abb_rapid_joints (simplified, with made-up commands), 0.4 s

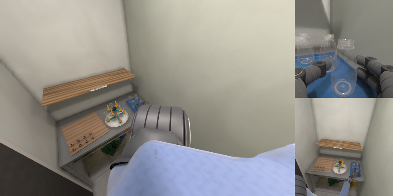R joints -7 16 47 70 22 3 110, 394 -1072 842, 33 -94 -6, -95 -33 -1, 51, tips 0 -38 177, 15 33 178, -15 38 178. Torso joints 931. Base. Head -77 38. Camera 72 -93 1760, 18 -76 -62, -97 -23 0
MoveAbsJ [-7.1,15.5,46.9,70.0,22.1,2.8,110.1], v10, fine, tool0;
g_MoveTo 51.0;
Set_thumb [0.0,-38.1,176.9];
Set_index [15.2,32.9,178.5];
Set_middle [-15.2,38.0,177.9];
Set_torso [931.4];
Set_base [0.0,0.0,0.0];
Set_head [-77.0,38.0];

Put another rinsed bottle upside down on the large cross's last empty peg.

g_MoveTo 33.4;
Set_thumb [0.0,-26.6,174.8];
Set_index [15.2,27.2,176.6];
Set_middle [-15.2,31.0,176.9];
Set_base [-0.1,0.0,0.0];
Set_head [-76.9,38.0];
